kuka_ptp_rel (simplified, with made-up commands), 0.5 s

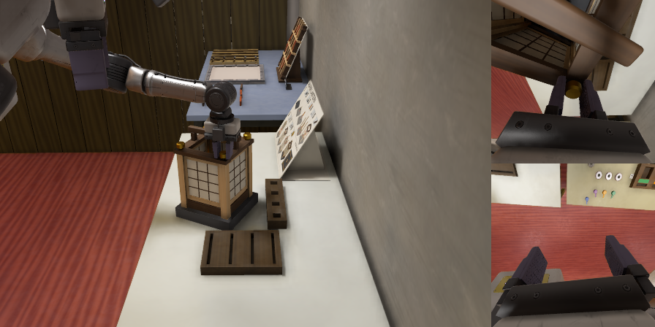R joints 109 57 -74 134 121 -105 78, 319 -226 689, 0 0 -100, 9 -100 0, 94. L joints 42 46 -53 81 59 -84 -86, 543 370 265, 0 0 -100, 93 -38 0, 25. Torso joints 575. Base. Camera 435 -863 854, 12 88 -45, 99 -15 -2

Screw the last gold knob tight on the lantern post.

R: PTP_REL {A1 0.02, A2 -0.06, A3 0.01, A4 -0.04, A5 0.01, A6 0.01, A7 0.03}
L: PTP_REL {A1 0.64, A2 0.51, A3 -0.40, A4 0.71, A5 0.57, A6 -0.44, A7 -4.10}
L: GRIP(42.3)
